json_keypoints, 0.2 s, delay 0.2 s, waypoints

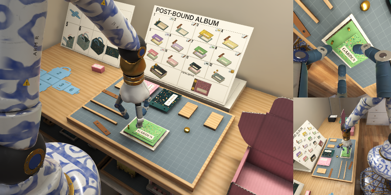R 422 -14 100, 1 0 -100, 35 -94 1, 47, tips 0 -31 147, 28 16 147, -28 16 147. Base. Camera -47 -367 658, 65 43 -63, 55 -83 0
{"arm": {"points": [420.4, -13.7, 219.6, 410.4, 17.5, 99.4, 433.7, -45.8, 99.9], "thumb": [0.0, -30.6, 146.6], "index": [27.8, 15.9, 146.5], "middle": [-28.4, 16.2, 146.6]}, "base": [0.0, 0.0, 0.000]}

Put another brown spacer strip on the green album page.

{"arm": {"points": [400.2, 47.2, 216.2, 381.3, 65.0, 96.1, 420.7, 29.9, 96.3], "thumb": [0.0, -23.8, 145.7], "index": [21.1, 12.5, 145.9], "middle": [-21.7, 12.3, 146.0]}, "base": [0.3, -0.2, 0.000]}
